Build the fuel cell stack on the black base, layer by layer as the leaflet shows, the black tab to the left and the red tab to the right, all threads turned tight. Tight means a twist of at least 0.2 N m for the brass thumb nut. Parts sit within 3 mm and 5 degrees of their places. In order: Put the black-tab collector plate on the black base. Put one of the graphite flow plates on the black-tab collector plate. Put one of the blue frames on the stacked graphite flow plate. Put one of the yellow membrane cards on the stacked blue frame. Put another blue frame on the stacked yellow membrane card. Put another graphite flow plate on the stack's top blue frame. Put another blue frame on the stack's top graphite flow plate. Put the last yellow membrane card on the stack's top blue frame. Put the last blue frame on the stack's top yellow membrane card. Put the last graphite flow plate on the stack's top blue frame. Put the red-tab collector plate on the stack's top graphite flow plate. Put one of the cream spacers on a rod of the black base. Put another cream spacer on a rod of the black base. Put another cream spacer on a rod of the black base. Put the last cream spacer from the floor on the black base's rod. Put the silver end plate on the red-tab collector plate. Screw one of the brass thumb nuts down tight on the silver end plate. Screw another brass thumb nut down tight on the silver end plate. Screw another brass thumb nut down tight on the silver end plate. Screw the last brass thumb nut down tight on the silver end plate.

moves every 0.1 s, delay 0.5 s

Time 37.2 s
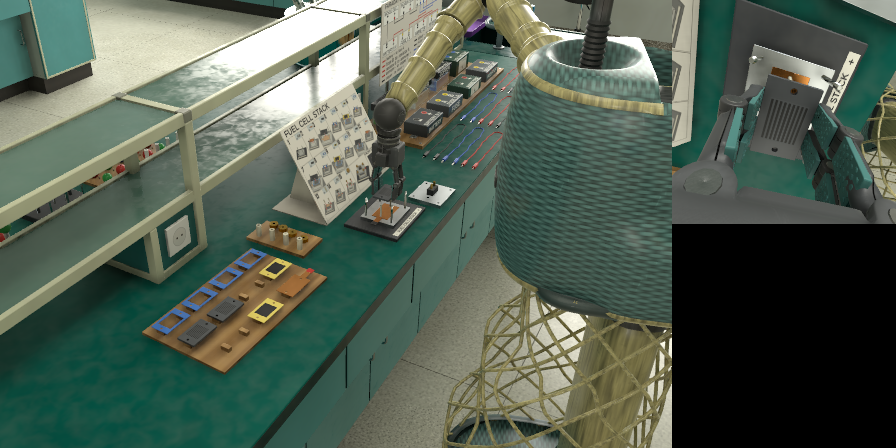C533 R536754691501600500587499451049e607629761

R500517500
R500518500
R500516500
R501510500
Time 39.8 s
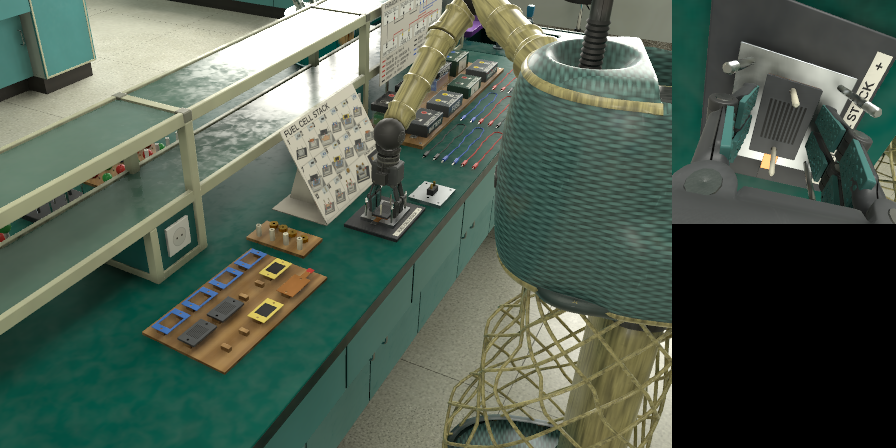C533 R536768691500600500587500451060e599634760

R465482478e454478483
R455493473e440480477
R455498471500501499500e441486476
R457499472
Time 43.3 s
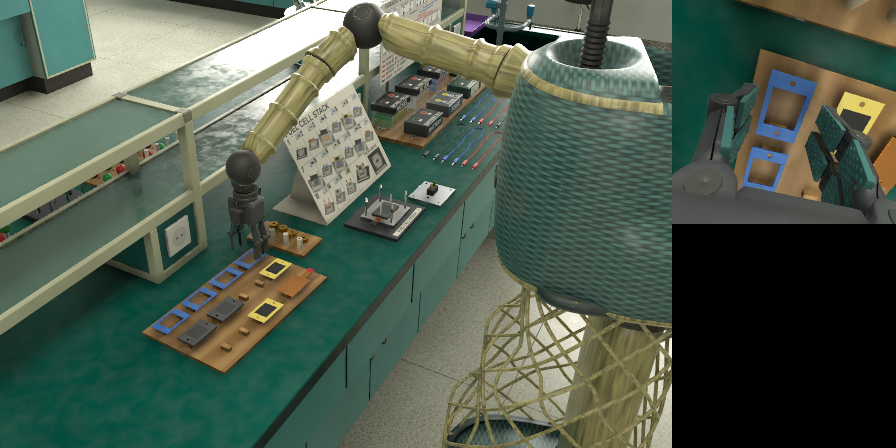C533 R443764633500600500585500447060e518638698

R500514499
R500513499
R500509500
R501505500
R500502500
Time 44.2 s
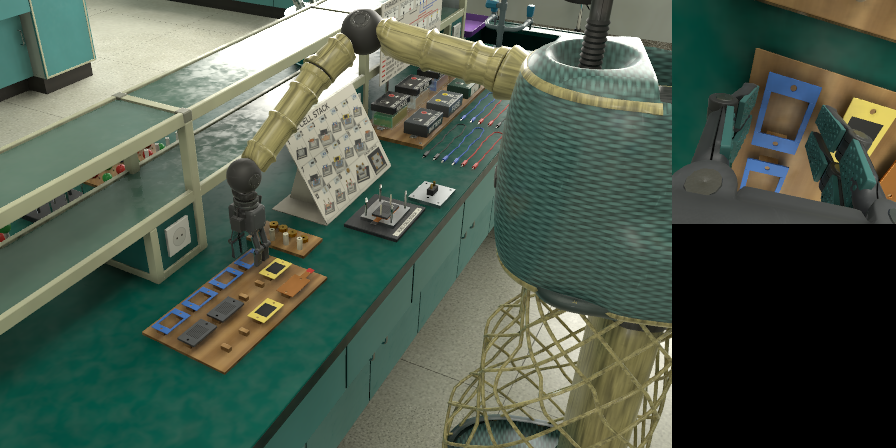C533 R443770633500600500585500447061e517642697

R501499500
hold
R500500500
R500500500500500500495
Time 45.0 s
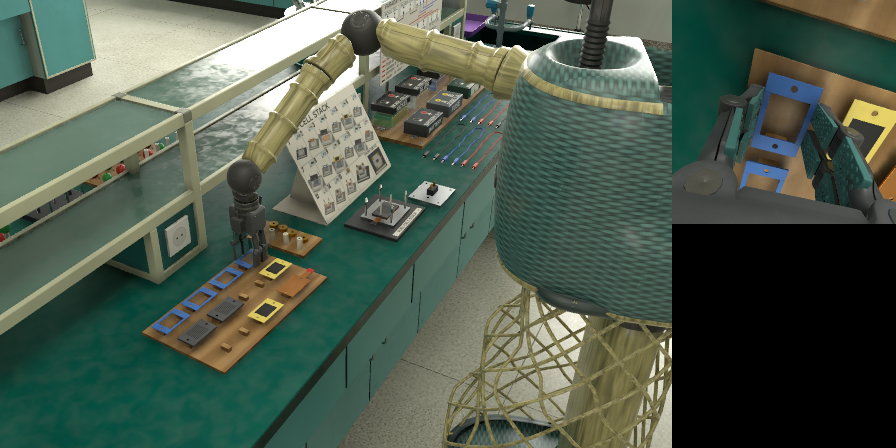C533 R443770633500600500585500447050e517642697

R507463504
R515459509
R527465516
R537476522500499499500
R542487525
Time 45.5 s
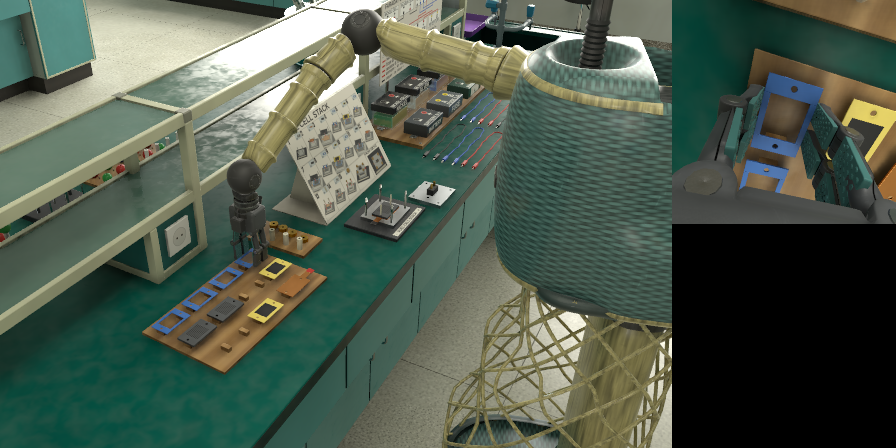C533 R443768633500600500585500447050e517641698

R543494527
R544499527500499499500
R544500527
R544501527
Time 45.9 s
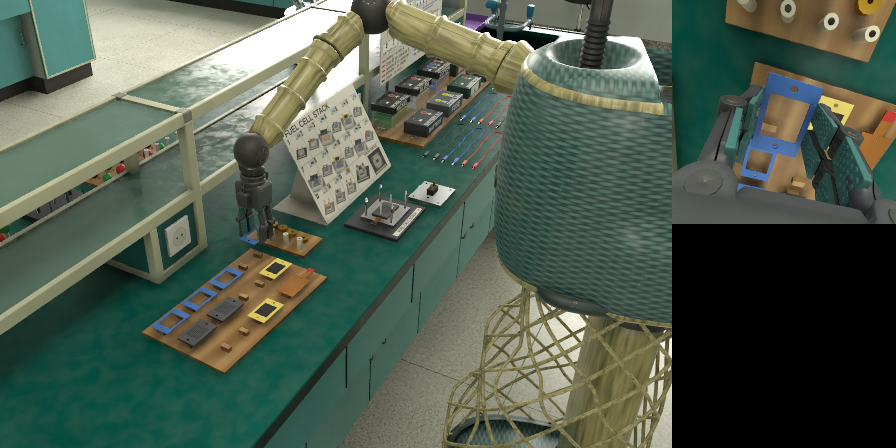C533 R450752637499600500585501447050e525629705

R544500528500499499500
R545501527
R544500527
R544501527
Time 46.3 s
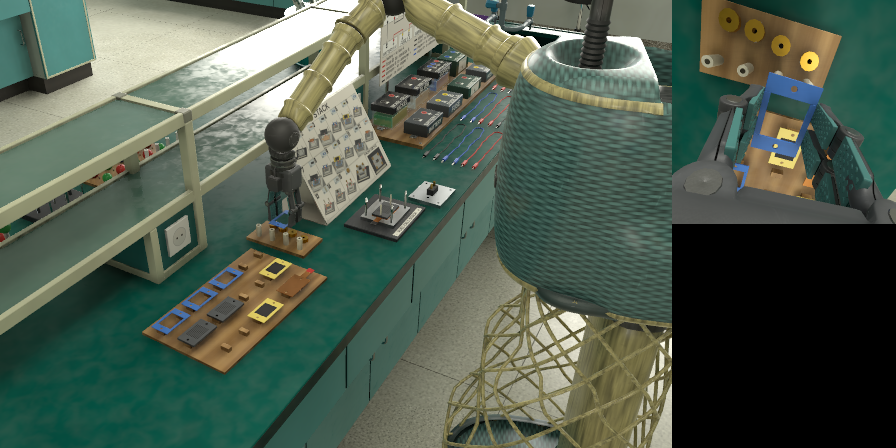C533 R469749648499600500585501448050e538622720

R544501527500499499500
R544500527
R544500527
R544500527501499499500
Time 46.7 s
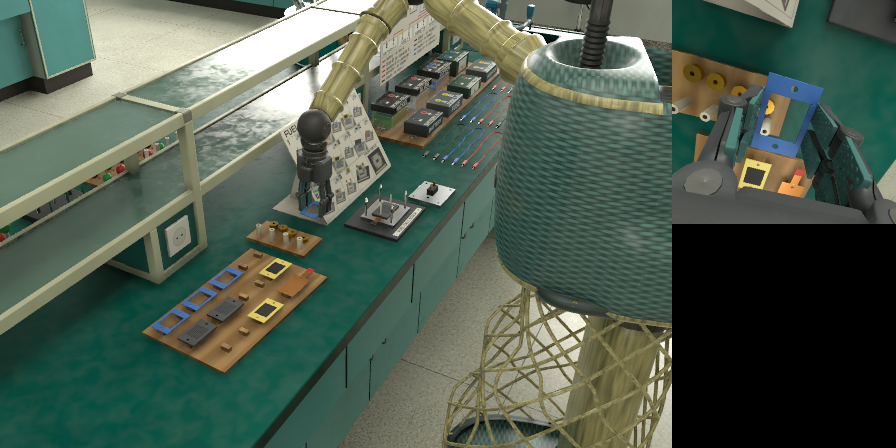C533 R488749661499600500586501449050e554619733

R544501527e552511524
R543502527e557515524
R541504525e555517520
R530509518e538516513
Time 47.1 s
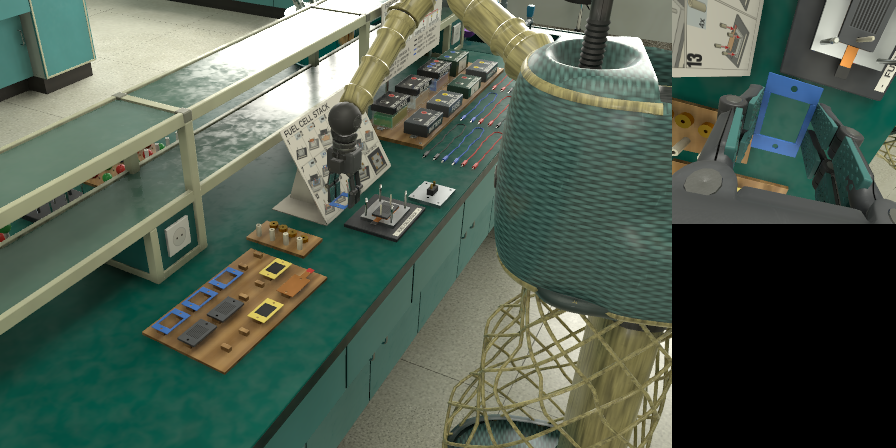C533 R507749673499600499586500450050e573619745

R517513511501499499500
R507509504
R502503500
hold
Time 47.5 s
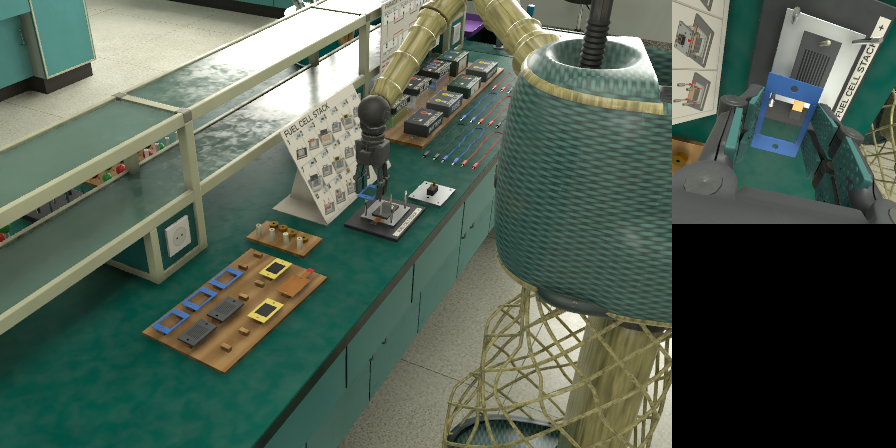C533 R527749685499600499587500451050e597624757

hold
hold
hold
hold
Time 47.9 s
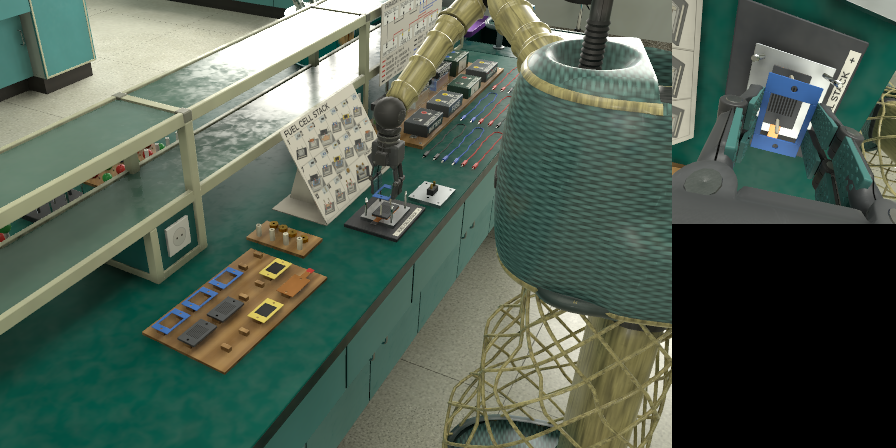C533 R536753691500600500587500451050e608629761

R500504499
R499509500
R499511500
R500510499
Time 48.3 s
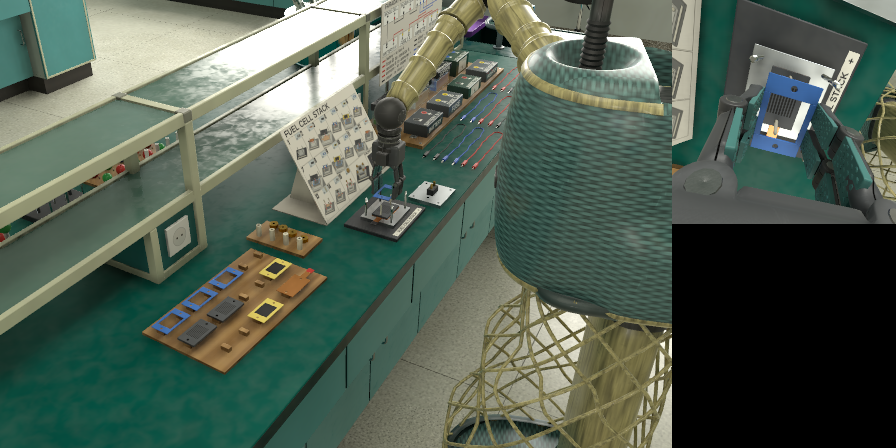C533 R536753691500600500587500451050e608629761

R500509499
R500509500
R500511500
R500514500
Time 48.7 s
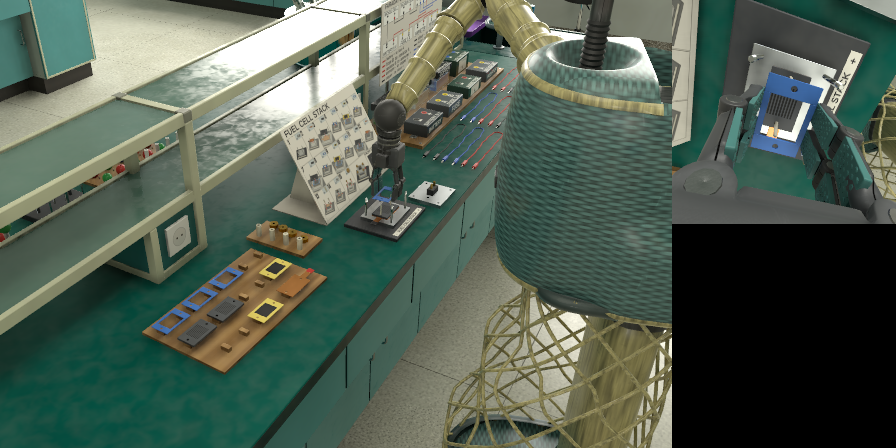C533 R536755691500600500587500451050e606629760

R500514500
R500513499
R500509499
R500504500500501500510
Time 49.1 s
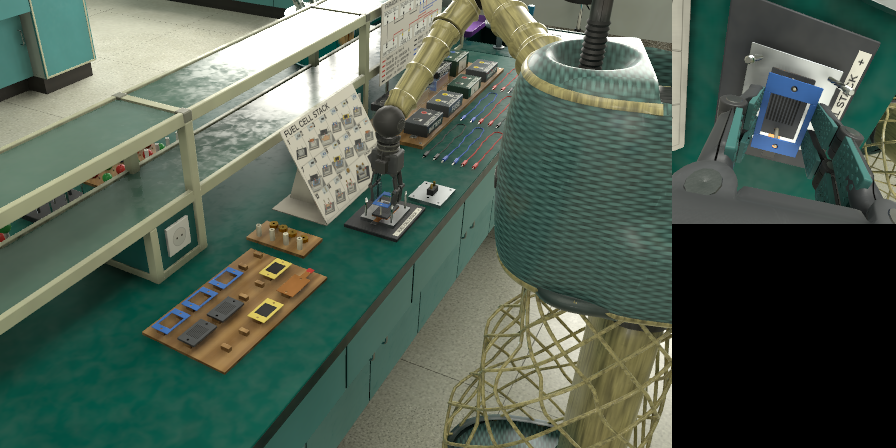C533 R536760691500600500587500451050e603631760

hold
R500500500500500500500
hold
hold
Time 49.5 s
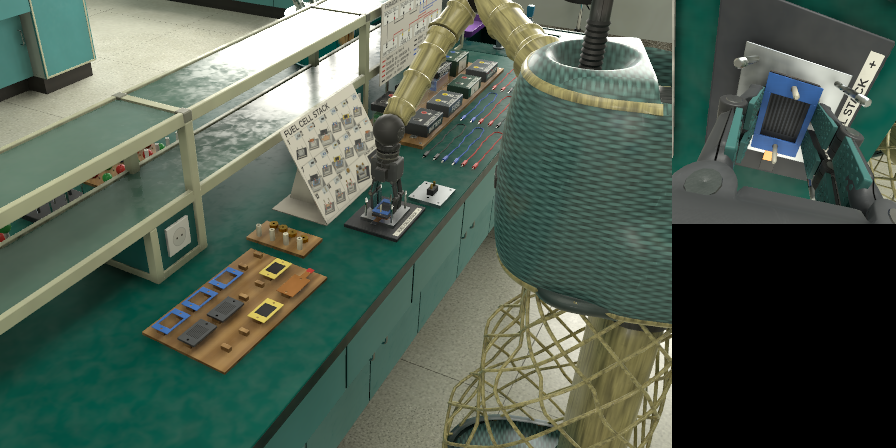C533 R536766691500600500587500451050e599632759

hold
R500487499
R500474499
R498462496e521489503
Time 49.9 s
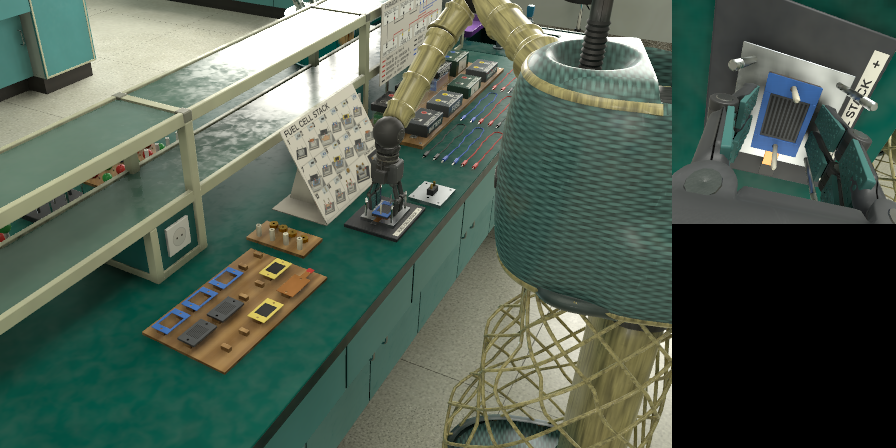C533 R536767691500600500587500451060e598633759

R493458491
R480470481
R467487470
R460496464500501499500
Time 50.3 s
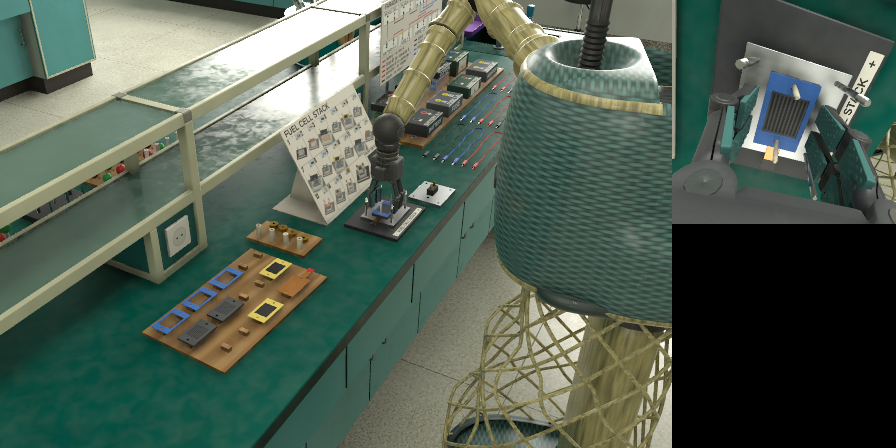C533 R535763691500600500587500451060e600632760

R460499463
R462499464
R462499464499501501500
R461500463e454499473
